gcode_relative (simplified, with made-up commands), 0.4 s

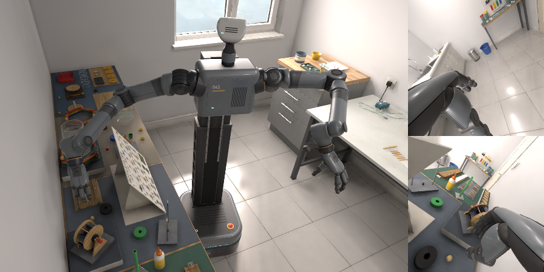R 378 -664 169, 6 1 -100, 98 19 6, 28, tips 17 25 124, 25 69 125, 6 69 125, -13 40 67. L 543 340 271, 0 1 -100, -87 -50 0, 96, tips 17 13 122, 29 -106 123, 6 -107 125, -18 -107 121. Base. Camera 1281 -388 1143, -77 19 -61, 19 98 6

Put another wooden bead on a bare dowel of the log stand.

T1 G91 G1 X-2.3 Y-3.3 Z-25.6 A0.2 B0.1 C-0.5 S27.8
